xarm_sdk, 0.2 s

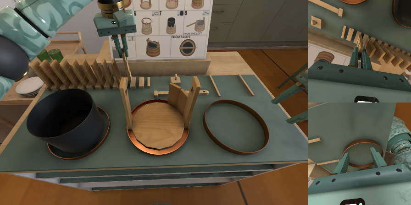R 408 -395 103, 0 33 -94, -100 0 0, 60. L 623 92 167, 1 -4 -100, -15 99 -4, 9. Base. Camera 202 -3 412, 62 -2 -78, -3 -100 0
right.set_servo_cartesian([408.0, -395.1, 103.2, -179.9, 19.4, -89.7])
right.set_gripper_position(463)
left.set_servo_cartesian([623.3, 91.7, 167.3, -177.9, 0.2, -171.2])
left.set_gripper_position(71)
base.move(0.0, 0.0, 0.0)

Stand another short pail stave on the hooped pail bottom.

right.set_servo_cartesian([408.0, -395.2, 103.1, -179.9, 19.5, -89.7])
left.set_servo_cartesian([600.1, 53.5, 175.6, -178.4, -0.2, -153.7])
left.set_gripper_position(2)
base.move(0.0, 0.2, 0.0)
